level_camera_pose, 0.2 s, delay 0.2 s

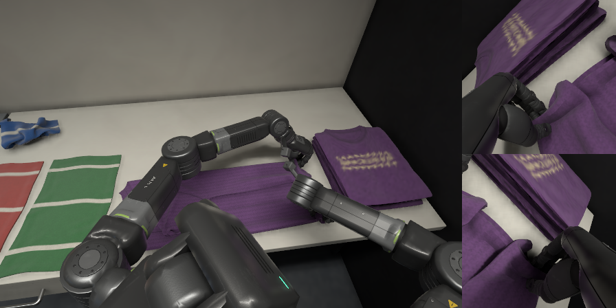R 275 706 389, 2 100 2, 93 -3 36, 8, tips 15 28 125, 21 50 126, 4 51 126, -13 51 122, -28 49 109. L 244 706 579, 3 100 0, -100 3 -5, 7, tips 14 -30 126, 21 -52 126, 3 -52 126, -12 -47 122, -27 -49 109. Base. Camera 1525, 0 75 67, 100 0 0
R569677347502600502593497536008t500500500i500500500m500500500r500500500l500500500 L561676395503600500400503495007t500500500i500500500m500500500r500500500l500500500 B500500500

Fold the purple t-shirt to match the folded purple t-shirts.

R569678347502600501593498536000t504539483i497480491m501490495r500496500 L561678395502600500400502495000t505458481i498521490m501510494r500501500
